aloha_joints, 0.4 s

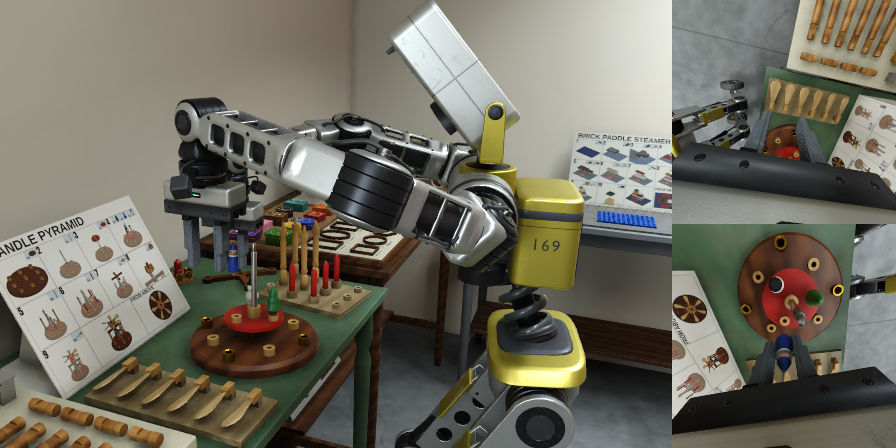R joints 106 -7 -108 51 -65 86 150, 512 59 201, 0 -1 -100, -100 8 0, 25. L joints 133 56 -118 89 -68 99 -72, 445 341 309, 0 0 -100, 98 -18 0, 36. Torso joints 354. Base. Camera 78 1178 642, 19 -94 -29, -98 -21 2
[2.324, 0.985, -2.064, 1.556, -1.182, 1.731, -1.255, 0.32, 1.855, -0.129, -1.878, 0.893, -1.138, 1.499, 2.614, 0.22, 0.354, 0.000, 0.000, 0.000]

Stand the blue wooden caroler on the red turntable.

[2.324, 0.985, -2.064, 1.556, -1.182, 1.731, -1.255, 0.32, 1.757, -0.124, -1.930, 0.926, -1.190, 1.392, 2.634, 0.00, 0.354, 0.000, 0.000, 0.000]
